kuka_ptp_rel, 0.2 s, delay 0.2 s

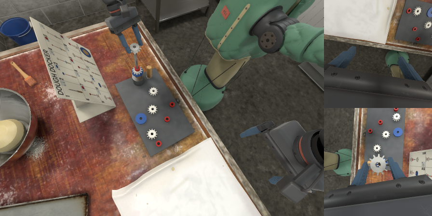R joints 112 29 -98 97 -50 69 -46, 737 70 275, -15 47 -87, 95 31 0, 52. L joints -2 116 17 102 119 -97 18, 604 604 380, 0 0 -100, 0 -100 0, 110. Torso joints 514. Camera 858 502 737, -22 -29 -93, -90 43 8

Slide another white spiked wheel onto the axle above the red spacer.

R: PTP_REL {A1 -0.59, A2 0.10, A3 -0.57, A4 0.41, A5 -0.55, A6 -0.86, A7 -0.22}
R: GRIP(42.6)
